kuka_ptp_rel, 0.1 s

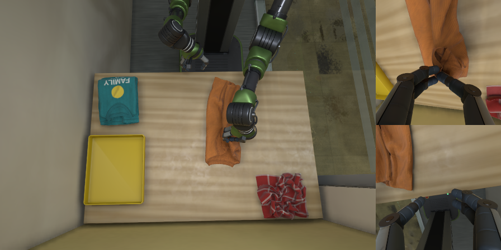R joints 7 -16 138 51 -108 110, 358 -155 92, 12 13 -98, -11 -98 -14, 51, tips 0 -34 146, 12 33 147, -12 33 147. L joints -23 44 65 -29 -101 -89, 697 -17 122, 9 -26 -96, 31 92 -22, 0, tips 0 5 142, 12 -7 144, -12 -7 144. Torso joints 557. Base. Camera 859 -205 1093, -22 1 -97, 1 100 1

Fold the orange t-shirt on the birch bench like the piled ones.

R: GRIP(50.7)
L: PTP_REL {A1 0.67, A2 0.24, A3 -0.01, A4 0.53, A5 -1.09, A6 -0.86}
